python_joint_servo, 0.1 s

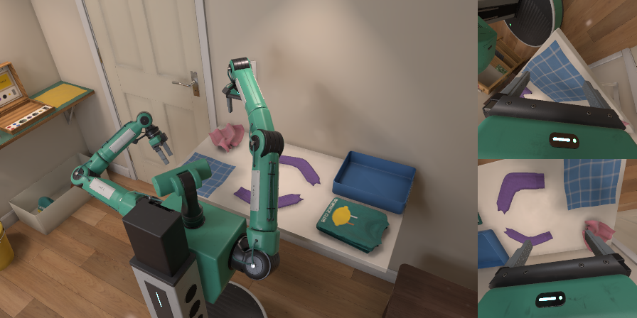R joints 142 -12 -123 38 -27 109 -135, 569 87 1110, 0 0 -100, 0 100 0, 110. L joints 63 87 -32 114 129 -103 -14, 395 406 878, -4 -49 -87, 79 52 -32, 110. Torso joints 322. Base. Camera -604 -609 1952, 66 41 -63, 49 -87 -5
right.servo_j([2.487, -0.203, -2.141, 0.667, -0.468, 1.899, -2.357])
right.gripper.move(0.110)
left.servo_j([1.102, 1.510, -0.567, 1.990, 2.251, -1.800, -0.236])
left.gripper.move(0.110)
torso.move(0.322)
base.move(0.000, 0.000, 0.000)

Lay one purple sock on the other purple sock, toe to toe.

right.servo_j([2.488, -0.202, -2.146, 0.669, -0.463, 1.897, -2.359])
left.servo_j([1.366, 1.402, -0.797, 2.044, 2.240, -1.798, -0.283])
